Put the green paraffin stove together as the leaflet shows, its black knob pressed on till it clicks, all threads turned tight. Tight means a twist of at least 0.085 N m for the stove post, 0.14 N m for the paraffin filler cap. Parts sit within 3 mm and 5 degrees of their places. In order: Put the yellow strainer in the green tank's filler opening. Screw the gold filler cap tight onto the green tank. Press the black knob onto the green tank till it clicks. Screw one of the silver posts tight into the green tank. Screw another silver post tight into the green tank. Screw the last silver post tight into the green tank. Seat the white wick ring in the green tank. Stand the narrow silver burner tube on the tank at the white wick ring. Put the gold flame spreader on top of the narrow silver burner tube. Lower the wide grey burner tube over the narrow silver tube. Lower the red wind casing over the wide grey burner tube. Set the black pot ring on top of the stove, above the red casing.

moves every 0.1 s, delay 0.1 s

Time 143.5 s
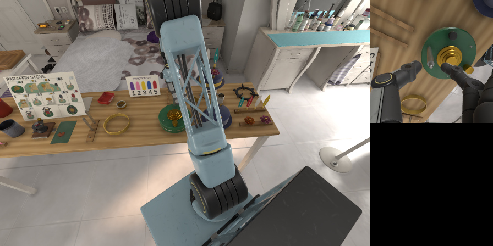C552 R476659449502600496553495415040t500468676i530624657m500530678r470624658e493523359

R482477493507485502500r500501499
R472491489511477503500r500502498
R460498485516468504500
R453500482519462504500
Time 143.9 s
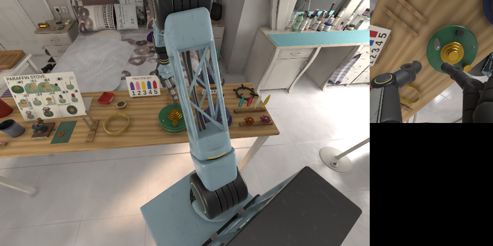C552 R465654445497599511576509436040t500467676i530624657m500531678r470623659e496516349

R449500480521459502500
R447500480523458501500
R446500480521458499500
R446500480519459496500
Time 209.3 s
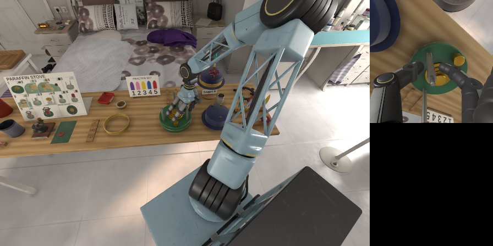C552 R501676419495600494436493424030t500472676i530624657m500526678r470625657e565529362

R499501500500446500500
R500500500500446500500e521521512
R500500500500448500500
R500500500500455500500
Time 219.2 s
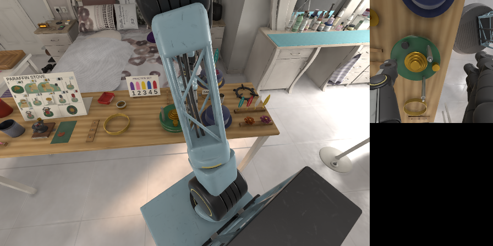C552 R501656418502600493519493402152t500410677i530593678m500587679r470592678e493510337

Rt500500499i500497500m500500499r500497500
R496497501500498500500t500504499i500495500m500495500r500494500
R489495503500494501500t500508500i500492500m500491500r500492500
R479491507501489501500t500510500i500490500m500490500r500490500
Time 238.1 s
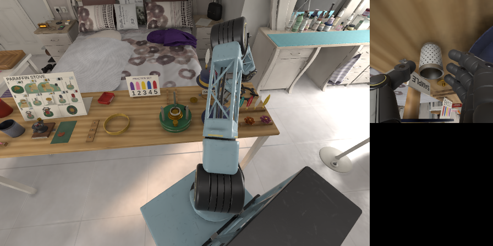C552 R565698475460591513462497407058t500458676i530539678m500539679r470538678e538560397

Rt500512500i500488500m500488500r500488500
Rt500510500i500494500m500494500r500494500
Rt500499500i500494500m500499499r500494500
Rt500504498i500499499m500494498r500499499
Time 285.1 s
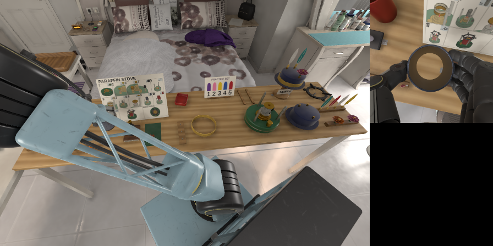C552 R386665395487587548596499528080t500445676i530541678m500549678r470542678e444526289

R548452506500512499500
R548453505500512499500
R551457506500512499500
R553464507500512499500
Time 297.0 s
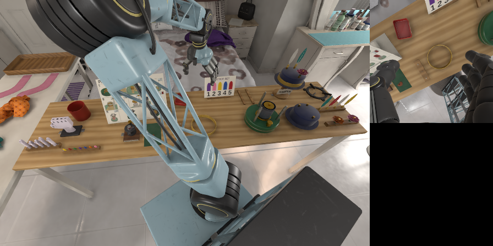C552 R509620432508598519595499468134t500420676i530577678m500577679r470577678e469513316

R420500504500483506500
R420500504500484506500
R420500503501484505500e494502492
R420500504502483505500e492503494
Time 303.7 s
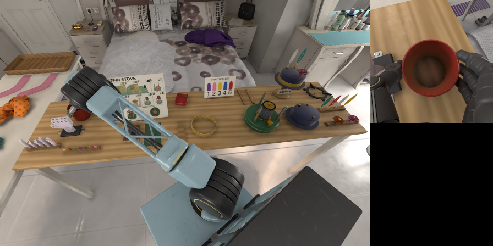C552 R314692435438577518526498597103t500435676i530556678m500561678r470556678e424579350

Rt500517501i500491500m500491501r500491500
Rt500520500i500488500m500487500r500487500
Rt500520499i500488499r500487499
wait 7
R501499501
R501497501
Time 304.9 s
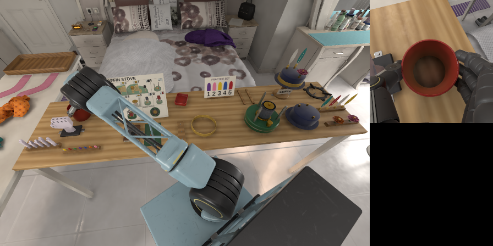C552 R314692435438577518526498597101t500435676i530554678m500559678r470554678e424579350

R501492501
R499482499
R499474499
R500474499
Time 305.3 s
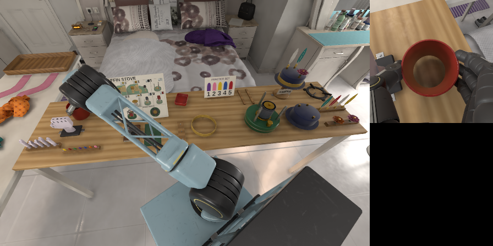C552 R313686435438577518526498597101t500435676i530554678m500559678r470554678e424576348

R501480500
R500489501
R500495500
hold
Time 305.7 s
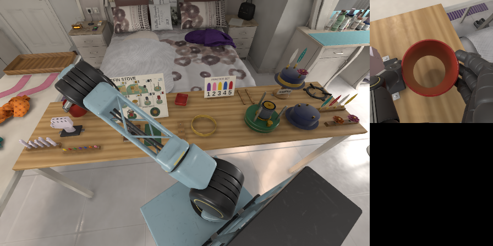C552 R313680435438577518526498597101t500435676i530554678m500559678r470554678e425573347

hold
R503492499e500494495
R507483497
R515469491500502500500
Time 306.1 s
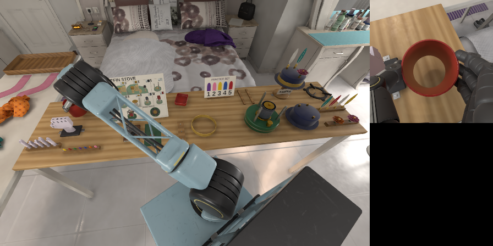C552 R315678434438577518526498597101t500435676i530554678m500559678r470554678e426570345

R523461485500504500500e513457478
R531456477500506500500e512451462
R538457472500508499500e515448455
R544463468499511499500e520447455
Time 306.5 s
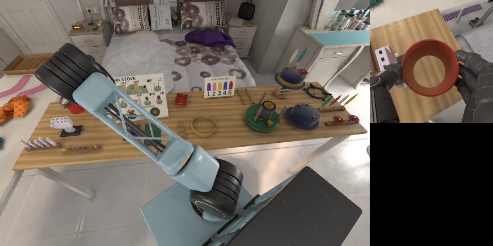C552 R327661426440576523534498594101t500435676i530555678m500559678r470554678e432550332

R552470469499514499500e526448457
R559479470500516499500e529452458
R566485472500518499500
R572491475499520499500
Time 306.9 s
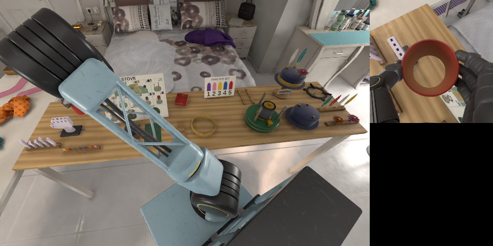C552 R350651415446576536554498584101t500435676i530555678m500559678r470554678e445529317

R577495482499520499500
R567499489499516499500
R544501496500510499500
R523503499500505499500e505495494
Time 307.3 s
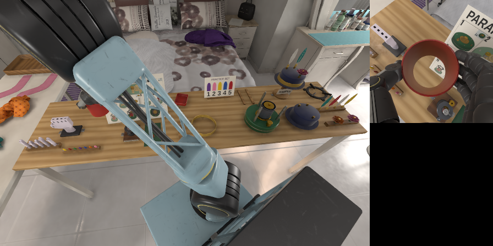C552 R375649410455576546571499570101t500435676i530555678m500559678r470554678e460517313

R513504499500503499500e500499494
R512502498500503499500e505497500
R513500500500503499500e512495507
R514500501499503499500e514494510
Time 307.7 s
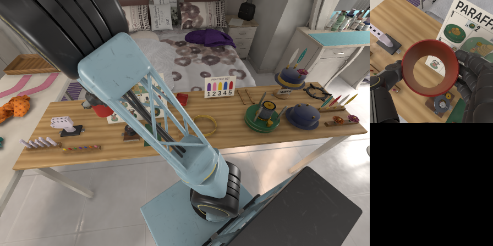C552 R381649410458577548574498567101t500435676i530555678m500559678r470554678e462516312

R514503500499503499500e518495514
R514501500499503500500e522493519
R513499501500503500500e522494518
R511498499500503500500
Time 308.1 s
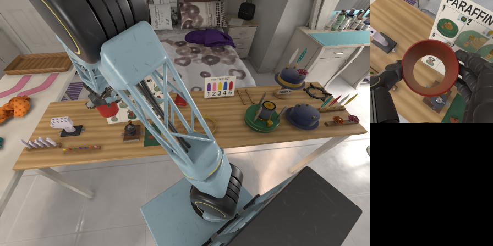C552 R386650410460577550577498564101t500435676i530554678m500559678r470554678e470513319

R511499498
R512500499500502500500
R515500501500503500500
R534500502500508500500
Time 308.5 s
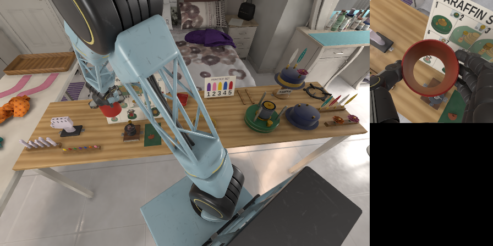C552 R391650410462577551579498561101t500435676i530554678m500559678r470554678e474512320

R559498504500514500500
R577497508500519500500
R580498511500520500500
R578500513500520500500
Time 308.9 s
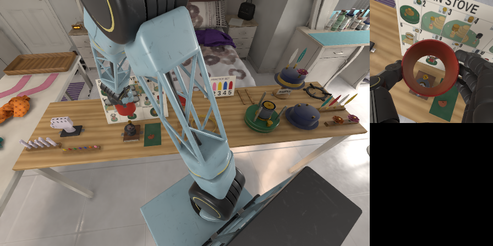C552 R418649414475577559591499541101t500435676i530554678m500559678r470554678e485506318

R578499516500520499500
R579498518500520499500
R577498518500519499500
R577498518500519499500
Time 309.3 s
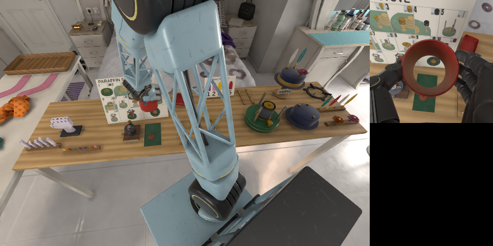C552 R451648422491577563599499515101t500435676i530554678m500559678r470554678e494504317

R578497518500520499500
R578496517500520499500
R578495516500519500500
R578494515500518500500
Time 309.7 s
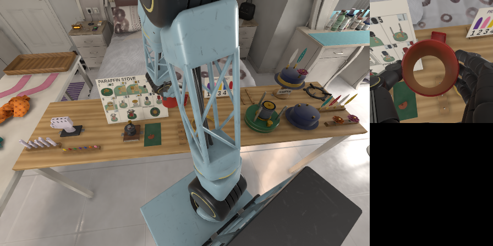C552 R483646429509577563599499488101t500435676i530554678m500559678r470554678e501502318

R579492514500518499500
R578490513500518499500
R577489512500517499500
R578489511500517499500
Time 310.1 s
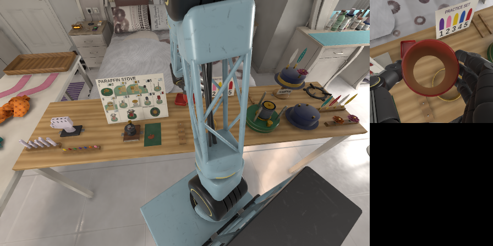C552 R516643436524577559593499464101t500435676i530554678m500559678r470554678e507502320

R578489510500517499500
R577489508500517499500
R577490505500517500500
R578491503500517500500
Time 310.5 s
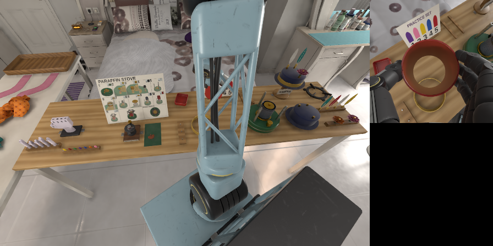C552 R549639439537577551582499443101t500435676i530554678m500559678r470554678e512502324

R579493501500516499500
R579495497500516499500
R578496494500516499500
R578496491500516499500
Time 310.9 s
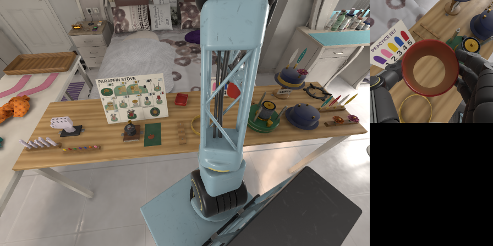C552 R582637439548577541566498425101t500435676i530554678m500559678r470554678e519504331

R577498488500515499500
R572500486500514500500e516508520
R566503485500512500500e516509521
R554507486500510499500e517509519
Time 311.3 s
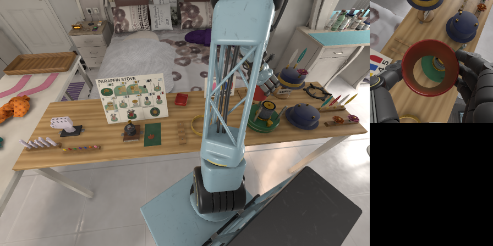C552 R613637434555578530550498414101t500435676i530554678m500559678r470554678e526507340

R543512487500508499500e514510519
R529516491501505499500e507510520
R517517494501503499500
R508514496
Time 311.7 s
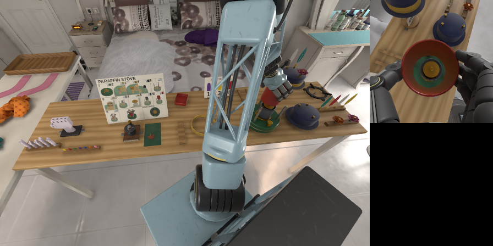C552 R627643430558577526543498410101t500435676i530554678m500559678r470554678e531511348

R503510498
R500505499
hold
hold
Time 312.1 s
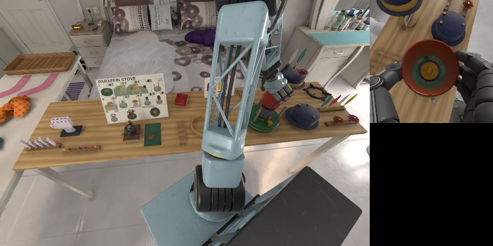C552 R628646429558577526542498409101t500435676i530554678m500559678r470554678e530513350

hold
hold
R500500499
hold
hold
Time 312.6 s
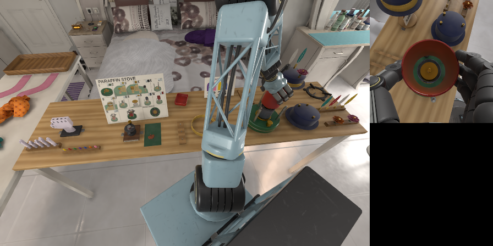C552 R628646429558577526542498409101t500435676i530554678m500559678r470554678e530513350

R499499500
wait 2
R500503500
R501507501
R501517501
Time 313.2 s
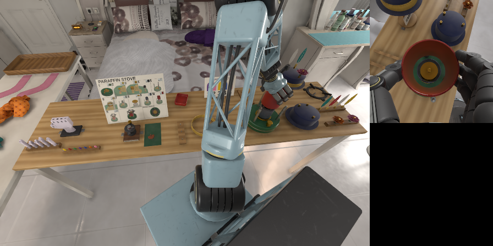C552 R628648429558577526543498410101t500435676i530554678m500559678r470554678e530514352

R501526501
R500532501
R500534501
R500534500
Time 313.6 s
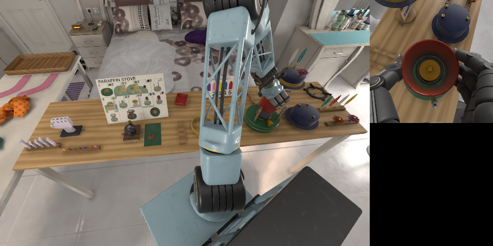C552 R628660430558577526543498410101t500435676i530554678m500559678r470554678e524523365

R500534500
R500529500
R500522499500501499500
R500515499
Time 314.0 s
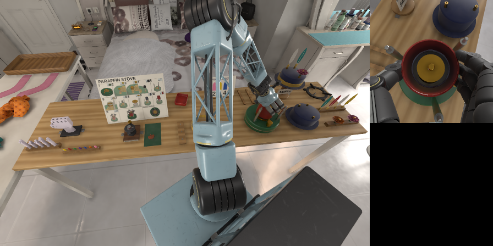C552 R628673430558577526542498409101t500435676i530554678m500559678r470554678e514536380

R499510499
R499507500e500506505
R500505499e502503502
Re501502502
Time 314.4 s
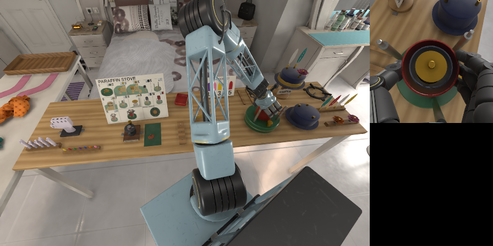C552 R628676430559577525542498409101t500435676i530554678m500559678r470554678e512540383

hold
hold
hold
R500500500t500512501i500494500m500493500r500493500
Rt500502500i500499500m500499500r500499500
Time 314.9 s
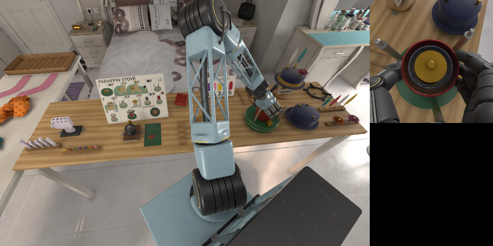C552 R628677430559577525542498409101t500435676i530555678m500559678r470554678e512541383

Rt500499500i500501500m500501500r500501500
hold
Rt500499500i500501500m500501500r500501500
Ri500501500m500501500r500501500
Rt500496500i500504500m500504500r500504500
Rt500494500i500510500m500508500r500511500
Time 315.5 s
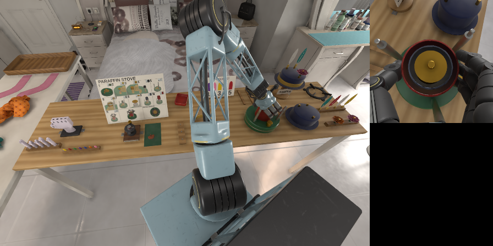C552 R628677430559577525542498409106t500432676i530557678m500562678r470557678e512541384

Rt500492500i500513500m500510500r500513500
Rt500496500i500510500m500507500
Rt500499500m500502500
Rt500502500
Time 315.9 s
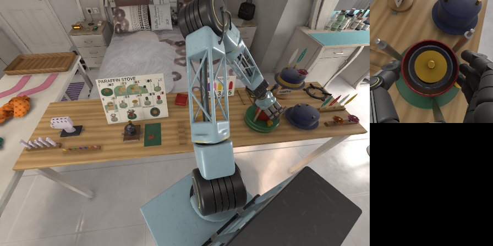C552 R628677430559577525542498409118t500428676i530569678m500570678r470569678e512541384

Rt500501500
hold
R500498500
R500495500
R500488500
R499476500
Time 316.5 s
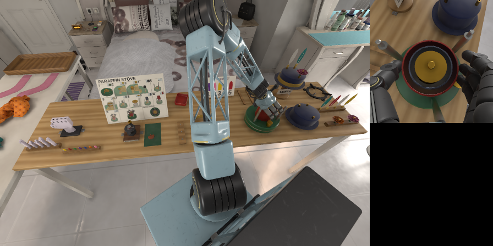C552 R628675430559577525542498409119t500428676i530569678m500570678r470569678e513538382

R500465500
R500459499
R501458500
R500456501500500501500
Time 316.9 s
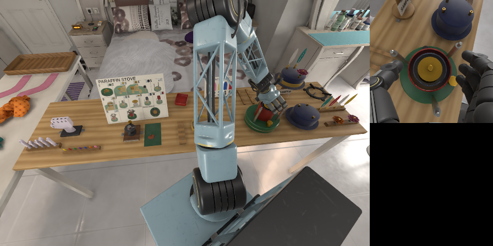C552 R628661430559577526542498409119t500428676i530569678m500570678r470569678e522523365

R500454500
R500454499
R499458500
R500467501
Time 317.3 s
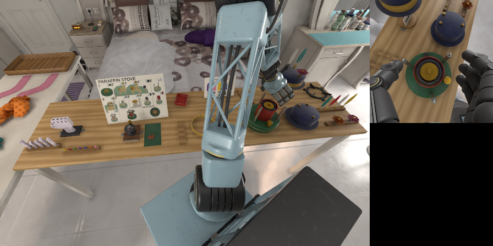C552 R628642430559577525542498409119t500428676i530570678m500570678r470569678e532510345

R501478500
R500490500
R500497500
hold
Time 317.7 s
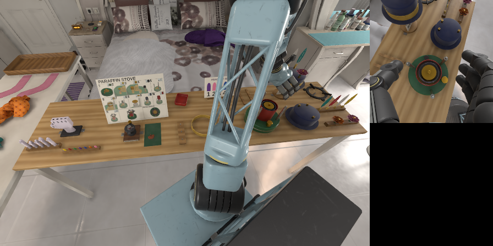C552 R628634430558577525542498409119t500428676i530570678m500570678r470569678e534508340

hold
R499500500
hold
B500500502
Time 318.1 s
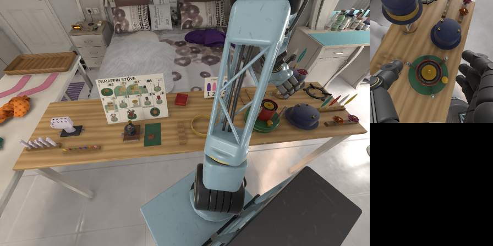C552 R628634430558577525542498409119t500428676i530570678m500570678r470569678e534508340

B500500509
B500500520
R499500501 B500500531
B500500540
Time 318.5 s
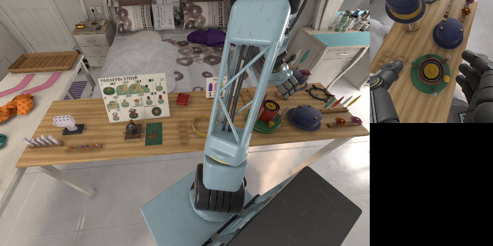C552 R628634430558577526542498409119t500428676i530570678m500570678r470569678e533508340

R499500501 B500500548
R499500500 B500500556
R499500500500499500500 B500500563
R499500500 B500500569
